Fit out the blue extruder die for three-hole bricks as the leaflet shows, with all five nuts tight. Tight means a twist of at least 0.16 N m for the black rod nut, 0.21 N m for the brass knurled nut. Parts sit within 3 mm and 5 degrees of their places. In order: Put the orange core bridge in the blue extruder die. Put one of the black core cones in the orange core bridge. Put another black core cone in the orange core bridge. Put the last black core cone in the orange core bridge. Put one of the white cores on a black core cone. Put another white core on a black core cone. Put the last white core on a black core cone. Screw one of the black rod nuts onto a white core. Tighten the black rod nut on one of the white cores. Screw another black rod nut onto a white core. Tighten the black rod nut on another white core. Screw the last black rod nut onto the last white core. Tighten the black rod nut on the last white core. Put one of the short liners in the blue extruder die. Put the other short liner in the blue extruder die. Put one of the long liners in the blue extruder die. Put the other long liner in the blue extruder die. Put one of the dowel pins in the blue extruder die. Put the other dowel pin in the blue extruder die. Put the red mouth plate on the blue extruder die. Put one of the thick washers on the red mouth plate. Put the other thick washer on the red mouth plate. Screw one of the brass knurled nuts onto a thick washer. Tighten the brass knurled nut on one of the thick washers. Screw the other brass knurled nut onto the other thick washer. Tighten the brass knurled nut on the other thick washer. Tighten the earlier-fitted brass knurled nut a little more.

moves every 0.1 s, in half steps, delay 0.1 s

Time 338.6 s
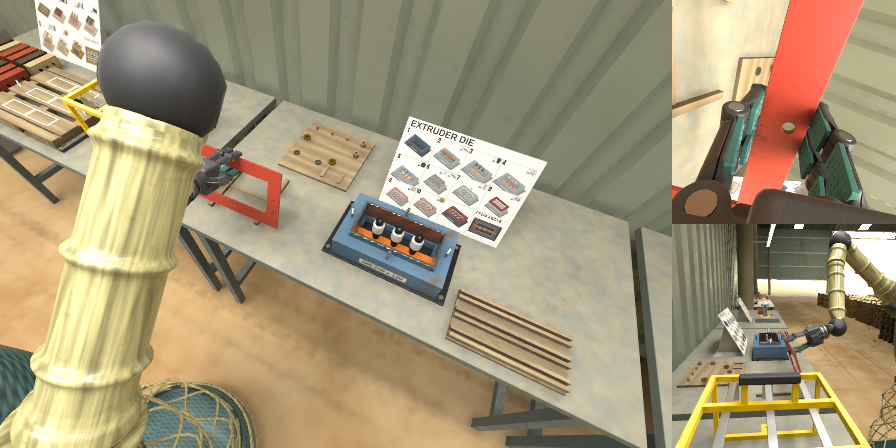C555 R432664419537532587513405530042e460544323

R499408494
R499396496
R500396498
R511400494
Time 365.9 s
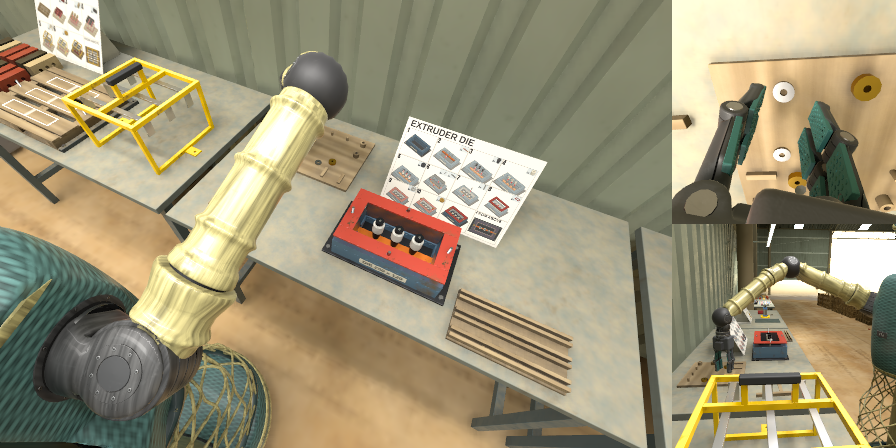C555 R475695481499600500572501570045e497579379

hold
hold
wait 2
R502502500
hold
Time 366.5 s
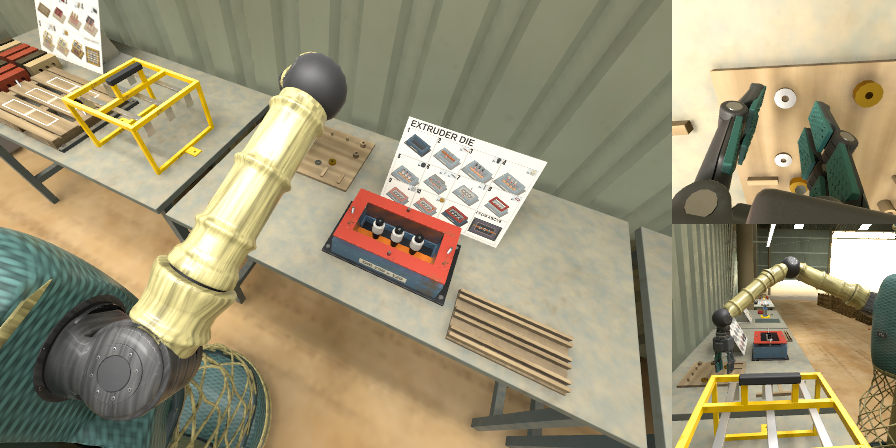C555 R474695481499600500572501570045e497579379

R502502500
hold
hold
hold
R498508500
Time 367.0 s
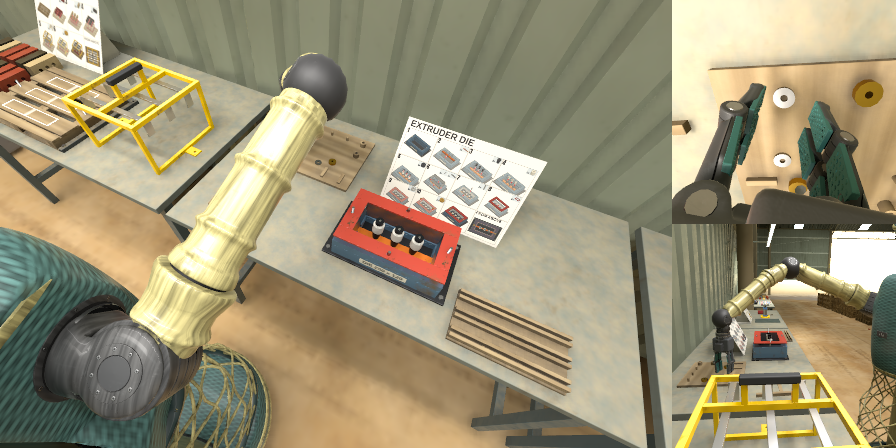C555 R475696481499600500572501570045e497579379

R498518500500500498500
R498534500e500520508
R496540499
R498538500
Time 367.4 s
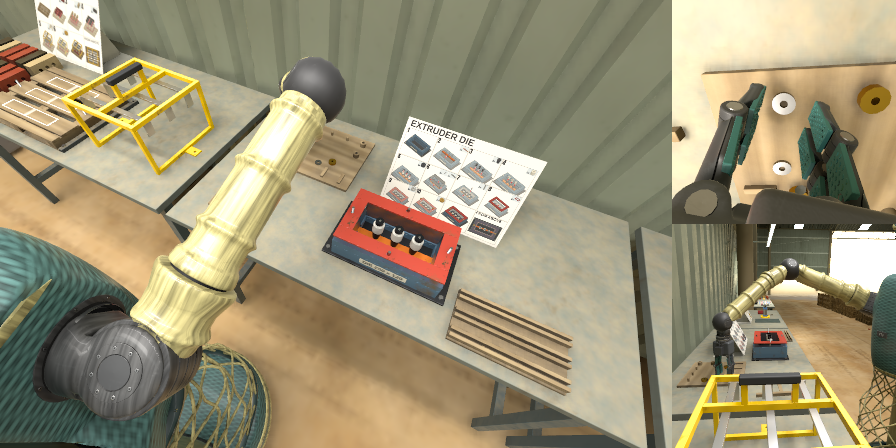C555 R475702481500600500572500570045e497582381

R500526500
R498516500
R498508500
hold
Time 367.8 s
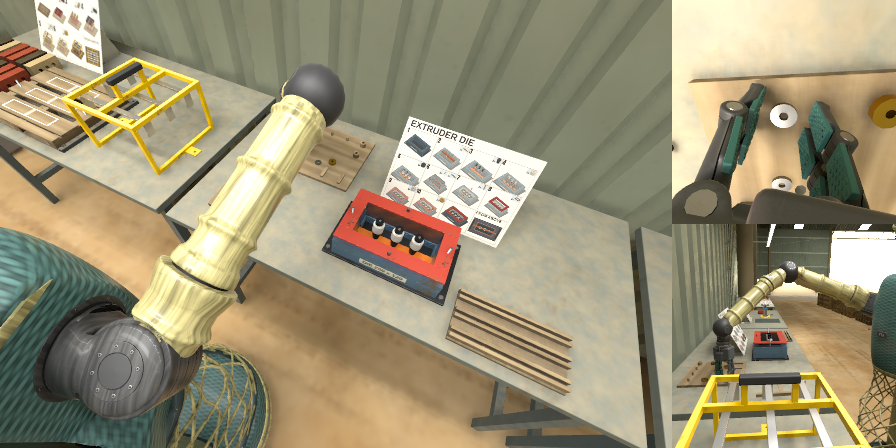C555 R474706481500600500572500570045e496585382

hold
R500500500500500500460
R500500500500502500460
R498500500500502500460
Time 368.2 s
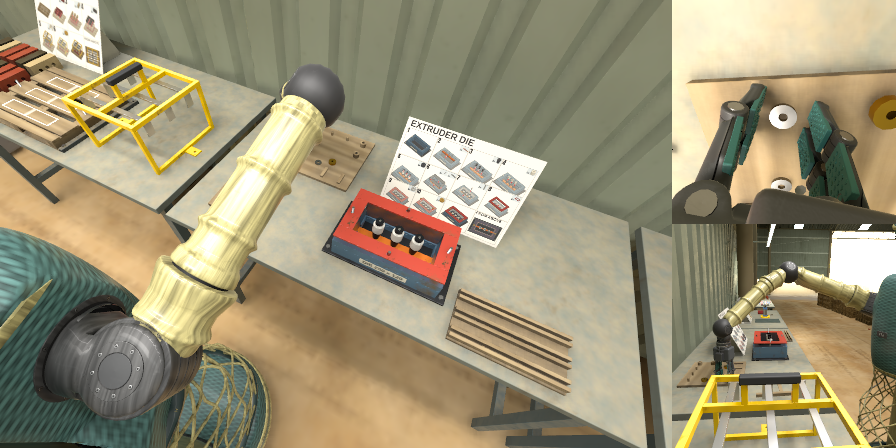C555 R475707481500600500572500569026e496585382

R498498500500500500474
hold
hold
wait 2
R500486500
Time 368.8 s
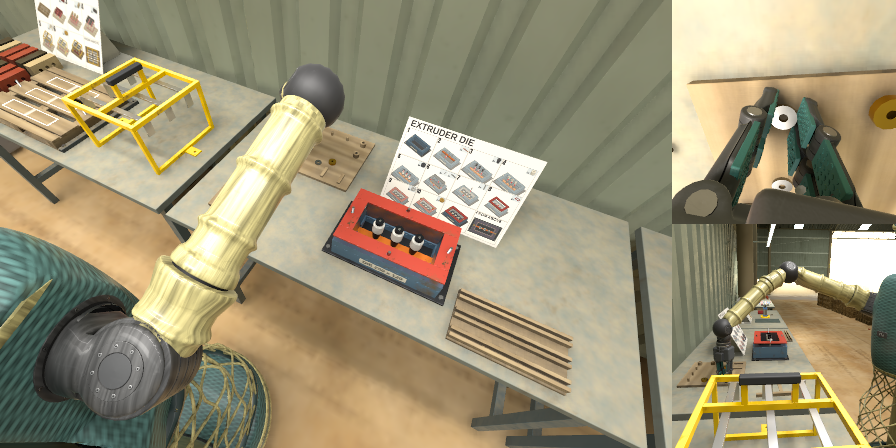C555 R475707481500600500572500569021e496585382

R500468498
R508440490
R519424477e522450464
R540426457e541448449
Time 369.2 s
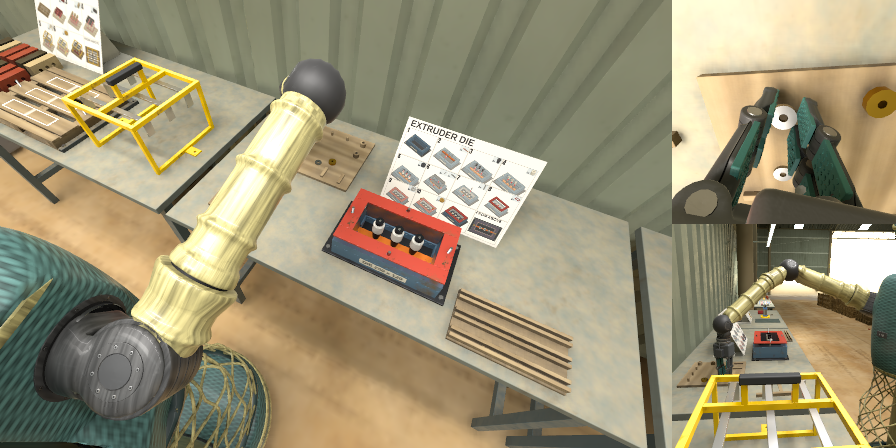C555 R476698480500600500572500569021e499577377

R558444439e554452438
R570460429e562456431
R573472424e562464431
R574474422e560468427
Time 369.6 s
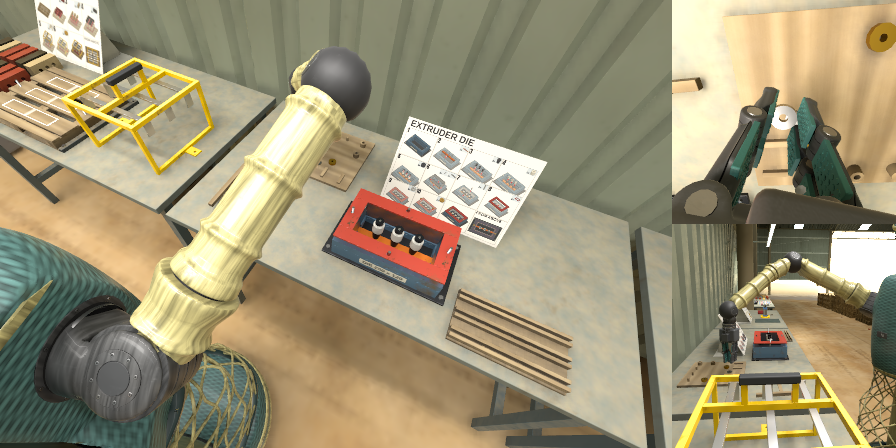C555 R488687467500600501572500569021e511567363

R574474422e559472425
R576474422e557476424
R578474422e553476421
R576476422e552482419
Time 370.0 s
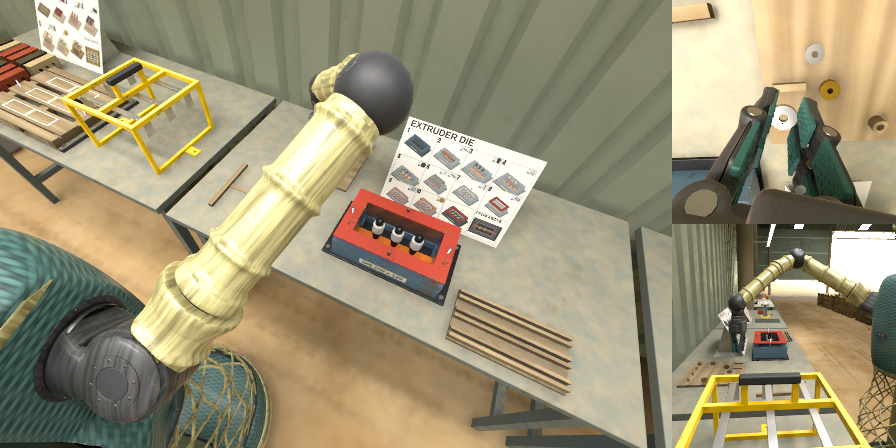C555 R504681450500600501572500569021e524562346

R574476422e550486417
R574476422e548488416
R576476422e547492414
R576480422e545496413
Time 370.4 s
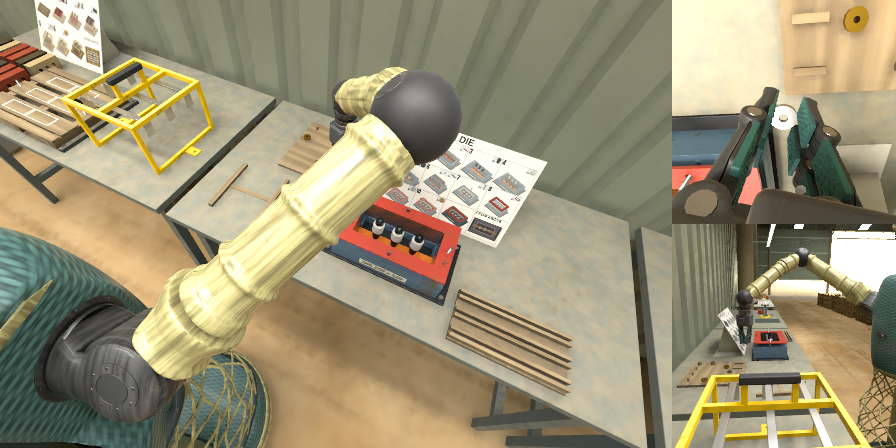C555 R520676434500600501572500569021e534559327

R576484420e543502413
R576486420e539506412
R576488420e537510410
R576492420e537514412
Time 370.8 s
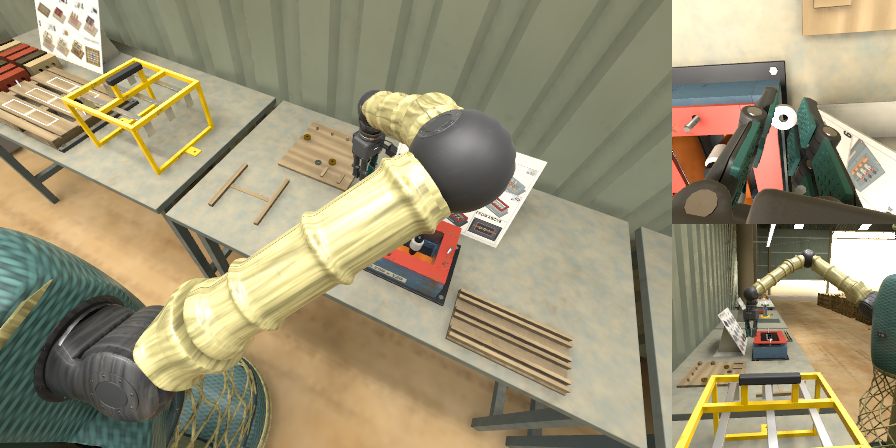C555 R535673419499600501572500569021e542560312

R576494422e532516415
R576496420e530522414
R578498420e526524414
R579496418e524526413
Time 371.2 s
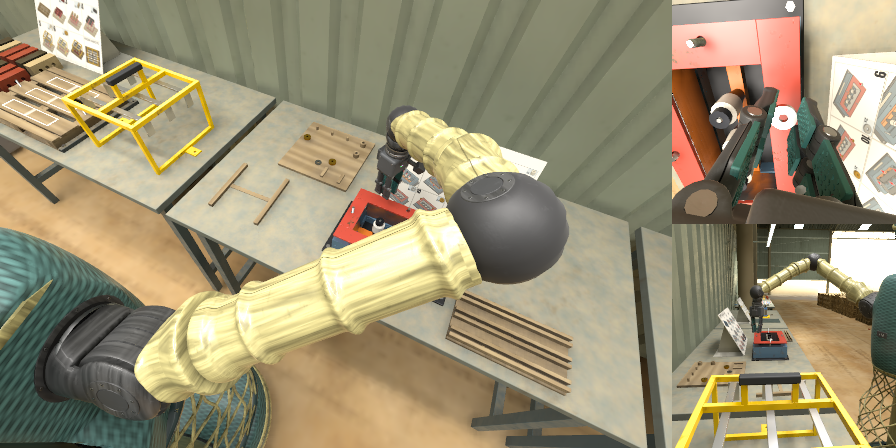C555 R553672400499600501572500569021e551565287

R576496422e519526418
R563496434e514522435
R550498447e508516453
R544498456e491482474
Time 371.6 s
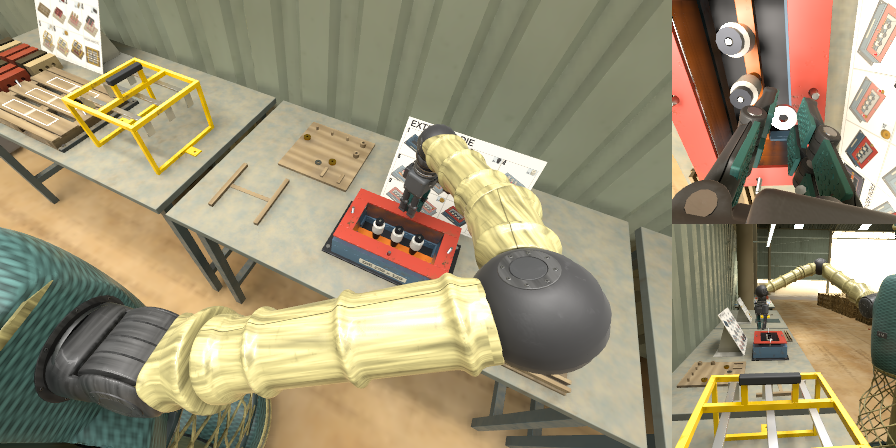C555 R568672385499600501572500569021e554570272

R545498452e458424503
R551492443e437390526
R556490438e437402528
R559490433e450430522
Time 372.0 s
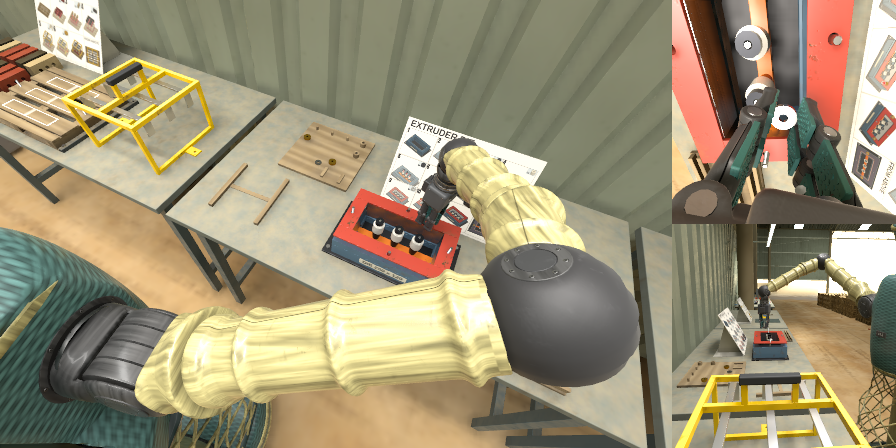C555 R579672374499600500572500569021e543552275

R559496433e466456515
R550508445e482478517
R537522463e495494523
R523526480e499498524
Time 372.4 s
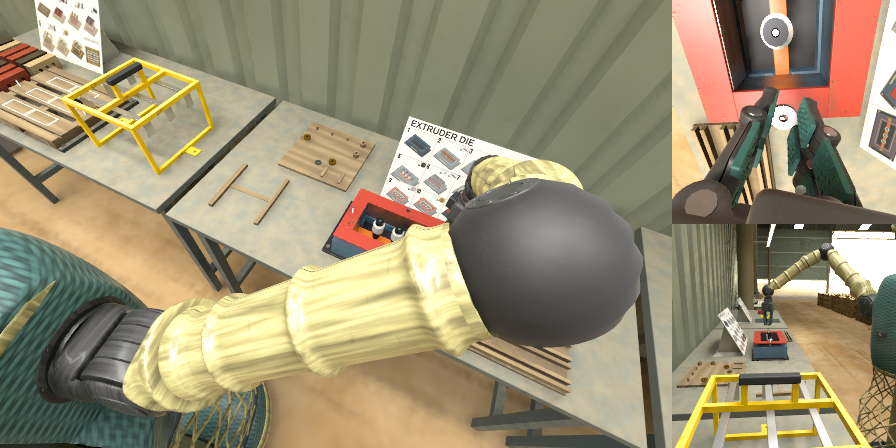C555 R590672361500600501572500569021e538545278

R514520493e497498522
R505512497
hold
hold
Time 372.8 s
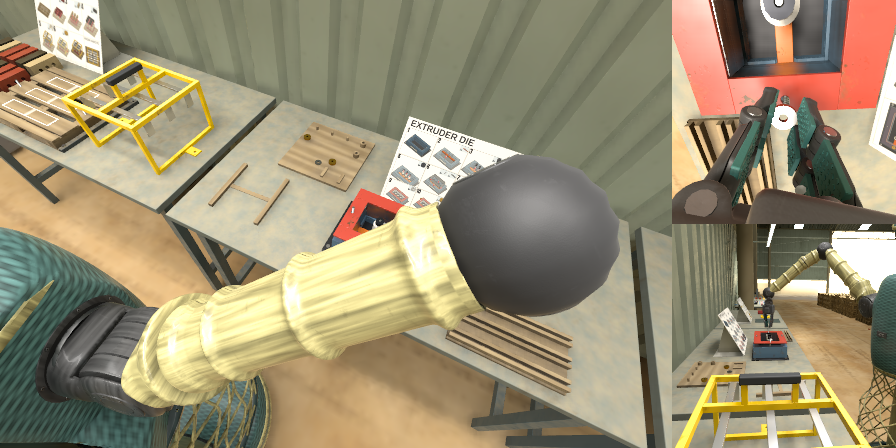C555 R593676359500600500572500569021e537544281

hold
hold
hold
R496498501
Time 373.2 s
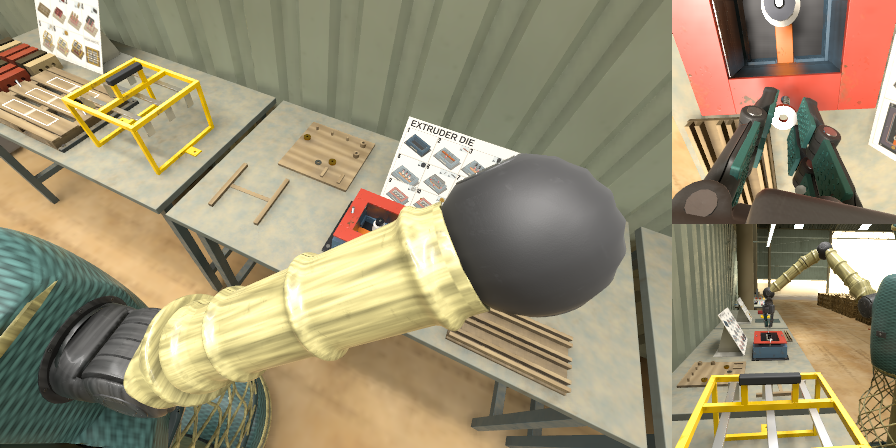C555 R593676359500600500572500569021e537544281

R496498501
hold
R500500500
hold
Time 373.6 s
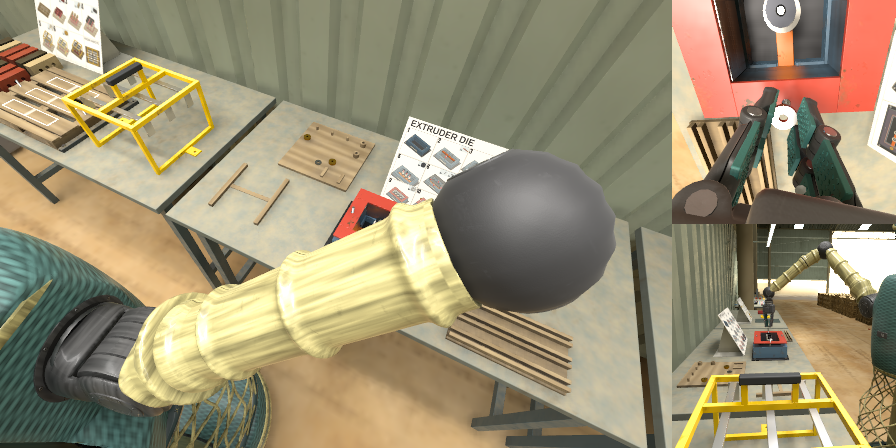C555 R592675360500600500572500569021e537544281

hold
R500506502e499500512
R500512502e497500522
R500518502e499502524
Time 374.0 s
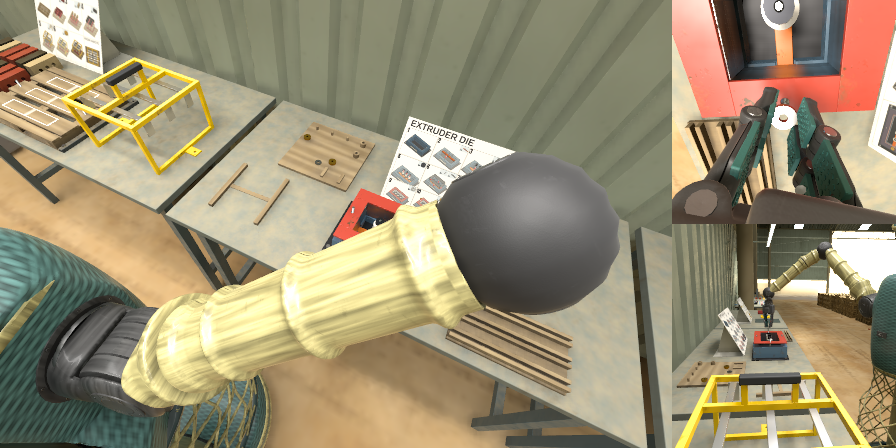C555 R593676360500600500572500569021e537544282

R498522502e499502524
R498522500e500502527
R498524500e501504525
R498520500e497502522
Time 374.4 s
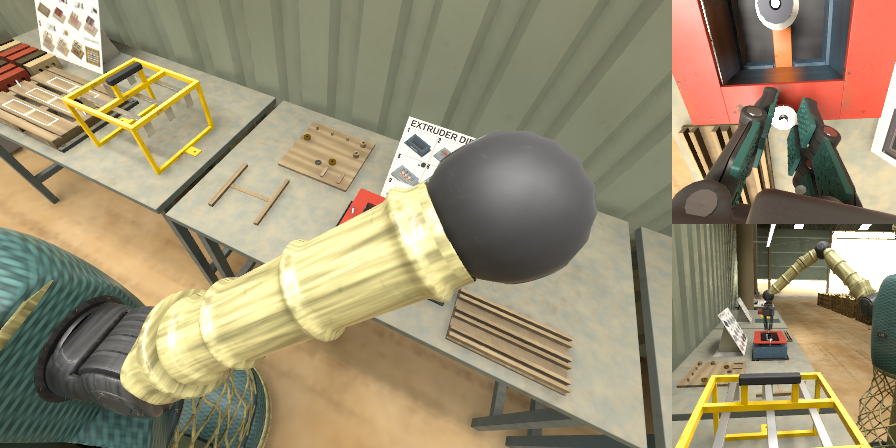C555 R593681360500600500572500569021e537544289

R498516500e496502520
R498506500e498498512
hold
hold
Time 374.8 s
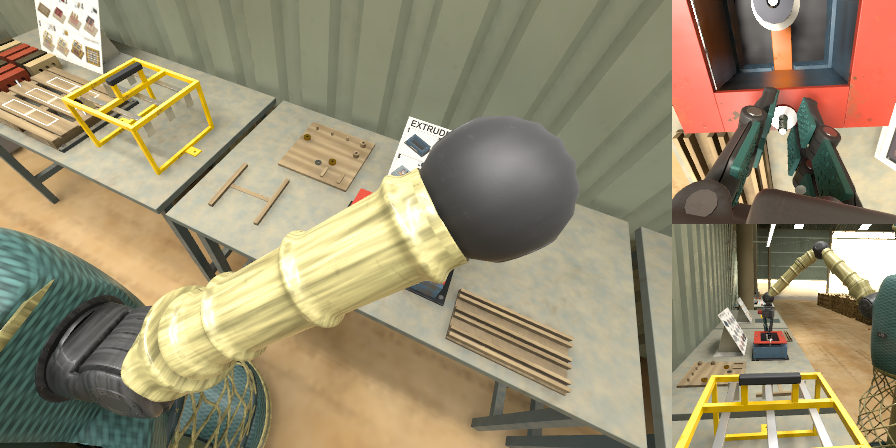C555 R593684360500600500572500569021e536544292

hold
R498500500500500500514
hold
hold
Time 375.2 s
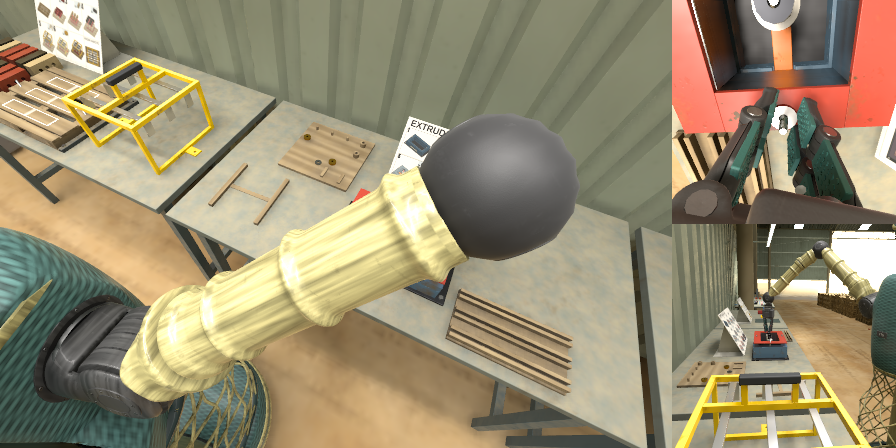C555 R593684360500600500572500569032e536544292

hold
R498498500
R498486500
R498468502
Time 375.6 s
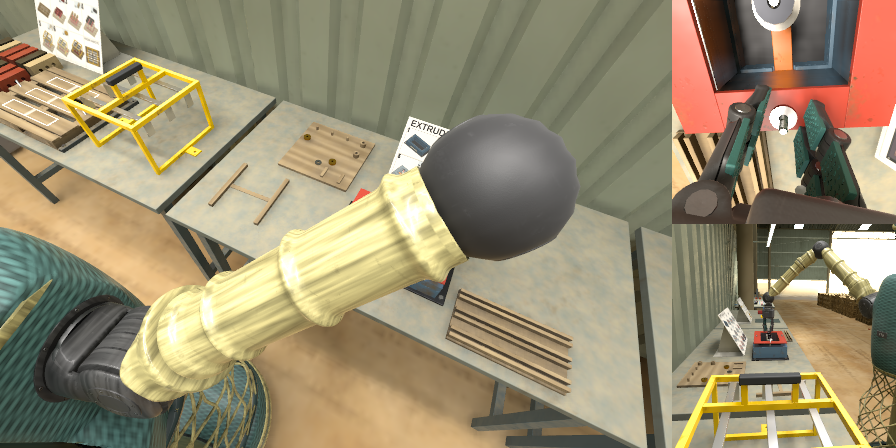C555 R593683360500600500572500569036e536544291

R493442505e465464509
R483426515500502500500e451452518
R461436539500506500500
R442458561500510500500
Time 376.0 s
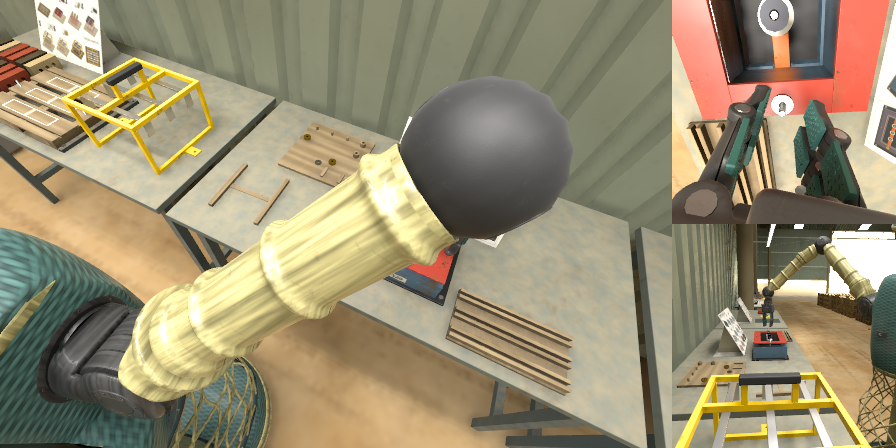C555 R590671364500600501574500568036e527535294

R429484575498512500500
R426500580498512500500
R428508581500514500500
R432508580502514500500
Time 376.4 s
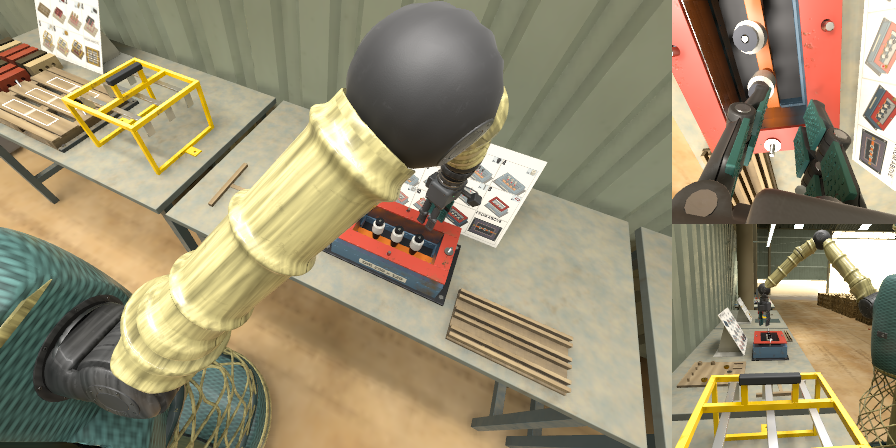C555 R574669381501600500580500560036e519532309

R430508579502514500500
R426504580502514500500
R423504584502514500500
R425504582502512500500
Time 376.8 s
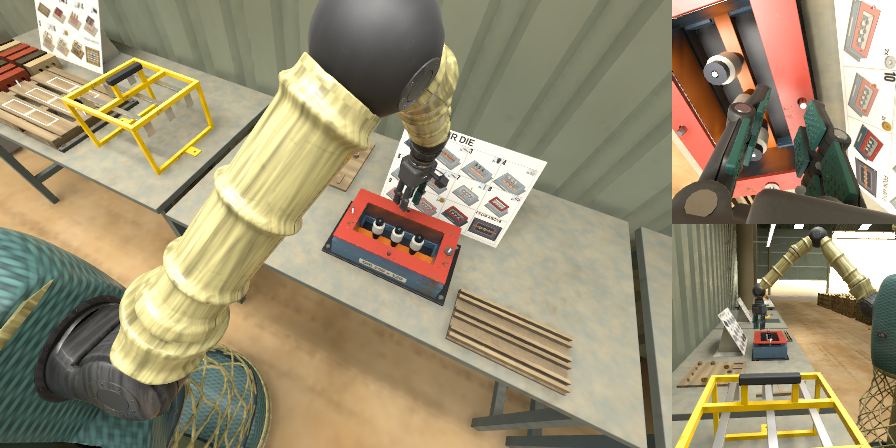C555 R559671398501600500586499552036e510531324

R428506581500512502500
R430506581500514502500
R428506581502514500500
R426506580502512500500
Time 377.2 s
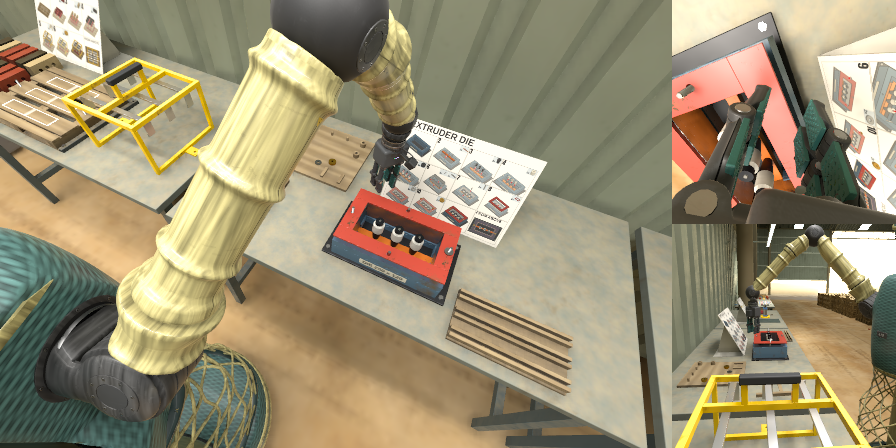C555 R545672413500600499590500544036e502532335

R426510580502512500500
R428518579502514500500
R430524579500514500500
R430528577500512500500
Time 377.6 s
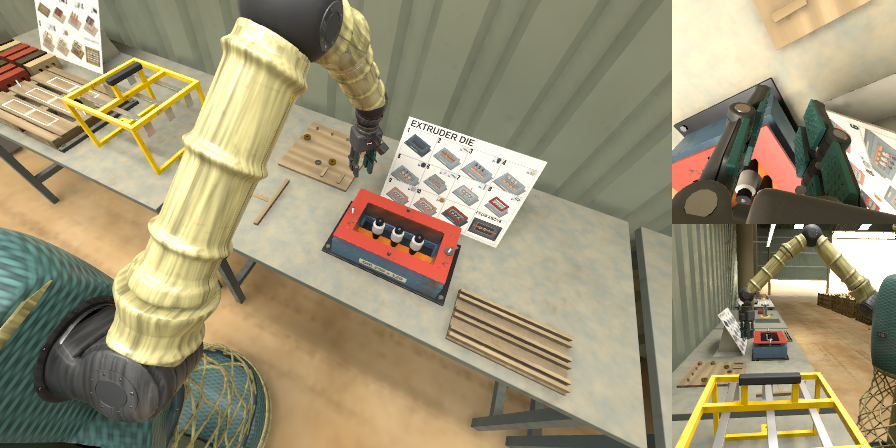C555 R528676433500600500594500534036e489537353

R430532577502512500500
R431538575502512500500
R433540574502512500500
R435542574502512500500
